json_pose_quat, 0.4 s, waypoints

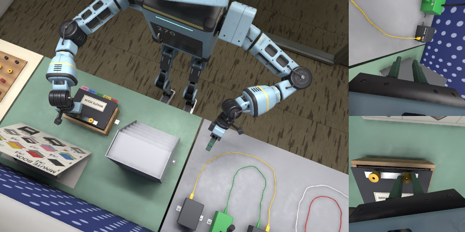R 603 -316 99, 1 0 -100, 31 -95 0, 24. L 496 347 165, 73 -8 -68, 68 -8 73, 30. Base. Camera 793 277 1324, -30 -11 -95, -41 91 2
{"right": {"position": [0.603, -0.316, 0.099], "rotation": [0.002, 0.987, 0.158, 0.004], "gripper": 0.024}, "left": {"position": [0.496, 0.347, 0.165], "rotation": [0.297, 0.684, 0.610, 0.267], "gripper": 0.030}, "base": [0.000, 0.000, 0.000]}

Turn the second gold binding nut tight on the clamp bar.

{"right": {"position": [0.603, -0.316, 0.100], "rotation": [0.002, 0.957, -0.289, 0.005], "gripper": 0.000}, "left": {"position": [0.495, 0.347, 0.165], "rotation": [0.299, 0.687, 0.606, 0.267]}}
